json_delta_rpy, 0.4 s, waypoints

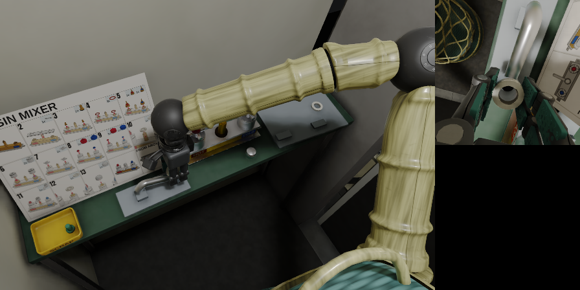R 545 90 71, 0 1 -100, 98 20 0, 36. Base. Camera 147 155 832, 50 -22 -84, -29 -95 8

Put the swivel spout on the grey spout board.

{"arm": {"position": {"x": 0.3, "y": 0.6, "z": -6.5}, "rotation": {"roll": 0.1, "pitch": 0.0, "yaw": 0.0}, "grip": 0.23}}
